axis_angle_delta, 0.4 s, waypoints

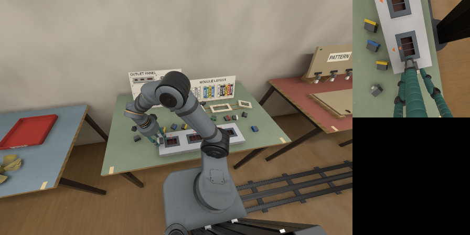R 382 195 98, 1 -27 -96, -86 -50 13, 52. Base. Camera 15 157 761, 62 -11 -78, -17 -99 0

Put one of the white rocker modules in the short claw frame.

position: -0.1 0.1 -0.8; rotation: 0.57 -0.05 -0.82 1.0; gripper: 5.0
base: 0.0 0.0 0.0
